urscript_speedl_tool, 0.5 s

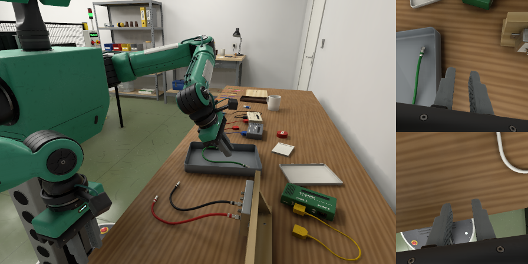R -211 385 298, 9 100 -3, -33 0 -94, 26. L 96 346 623, 53 84 12, -29 31 -90, 19. Base. Camera 511, 0 41 91, 100 0 0

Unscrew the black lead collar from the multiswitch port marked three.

speedl(in_tool([0.000, 0.000, 0.000, 0.00, 0.00, 0.00]), a=5) # right
rq_move(194) # right
speedl(in_tool([0.028, 0.251, -0.023, 0.23, 0.14, 0.11]), a=5) # left
rq_move(212) # left
set_base([0.000, 0.000, 0.000])
